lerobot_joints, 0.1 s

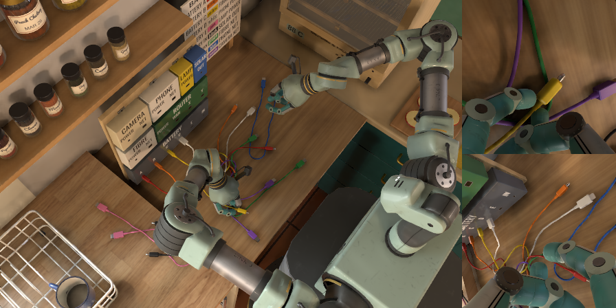R joints 116 62 -119 127 -129 56 35, 521 -239 188, 58 28 -77, -69 -33 -64, 21, tips 0 28 101, 12 7 147, -12 7 147. L joints 98 12 -127 88 -72 74 -134, 414 39 17, -42 -8 -90, -89 -17 43, 20, tips 0 -28 100, 11 -6 147, -12 -6 146. Torso joints 386. Base. Camera 148 435 1333, 27 -36 -89, -77 -64 2
{"right_j1.pos": 116.4, "right_j2.pos": 62.1, "right_j3.pos": -119.2, "right_j4.pos": 126.8, "right_j5.pos": -128.6, "right_j6.pos": 56.0, "right_j7.pos": 34.7, "right_grip.pos": 15, "right_thumb_x.pos": 0.0, "right_thumb_y.pos": 28.4, "right_thumb_z.pos": 100.5, "right_index_x.pos": 11.8, "right_index_y.pos": 6.7, "right_index_z.pos": 146.6, "right_middle_x.pos": -11.7, "right_middle_y.pos": 6.6, "right_middle_z.pos": 146.6, "left_j1.pos": 98.3, "left_j2.pos": 11.8, "left_j3.pos": -126.6, "left_j4.pos": 88.0, "left_j5.pos": -71.8, "left_j6.pos": 74.5, "left_j7.pos": -134.4, "left_grip.pos": 14, "left_thumb_x.pos": 0.0, "left_thumb_y.pos": -28.0, "left_thumb_z.pos": 99.7, "left_index_x.pos": 10.6, "left_index_y.pos": -5.9, "left_index_z.pos": 146.6, "left_middle_x.pos": -11.9, "left_middle_y.pos": -5.7, "left_middle_z.pos": 146.5, "t1.pos": 385.7, "forward.pos": 0.0, "left.pos": 0.0, "turn_left.pos": 0.0}

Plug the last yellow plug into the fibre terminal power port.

{"right_j1.pos": 116.4, "right_j2.pos": 62.0, "right_j3.pos": -119.2, "right_j4.pos": 126.7, "right_j5.pos": -128.6, "right_j6.pos": 56.0, "right_j7.pos": 34.7, "right_grip.pos": 15, "right_thumb_x.pos": 0.0, "right_thumb_y.pos": 28.3, "right_thumb_z.pos": 100.0, "right_index_x.pos": 11.7, "right_index_y.pos": 6.8, "right_index_z.pos": 146.7, "right_middle_x.pos": -12.4, "right_middle_y.pos": 5.9, "right_middle_z.pos": 146.6, "left_j1.pos": 98.2, "left_j2.pos": 11.9, "left_j3.pos": -126.6, "left_j4.pos": 88.0, "left_j5.pos": -71.7, "left_j6.pos": 74.6, "left_j7.pos": -134.6, "left_grip.pos": 17, "left_thumb_x.pos": 0.0, "left_thumb_y.pos": -28.0, "left_thumb_z.pos": 101.8, "left_index_x.pos": 14.6, "left_index_y.pos": -12.0, "left_index_z.pos": 148.6, "left_middle_x.pos": -11.8, "left_middle_y.pos": -6.7, "left_middle_z.pos": 146.4, "t1.pos": 385.5, "forward.pos": -0.1, "left.pos": 0.0, "turn_left.pos": 0.0}
